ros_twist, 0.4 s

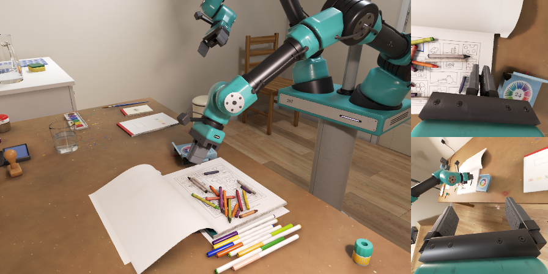R 508 -289 298, 75 46 -47, 20 -84 -51, 94. L 829 31 56, 50 -10 -86, -19 -98 0, 7. Camera 1281 663 472, -56 -72 -41, -79 62 -1

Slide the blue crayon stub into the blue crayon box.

right_twist: {linear: {x: 0.000, y: 0.000, z: 0.000}, angular: {x: 0.00, y: 0.00, z: 0.00}}
right_gripper: {position: 0.094}
left_twist: {linear: {x: 0.025, y: -0.105, z: 0.106}, angular: {x: 0.00, y: 0.00, z: -0.06}}
left_gripper: {position: 0.000}
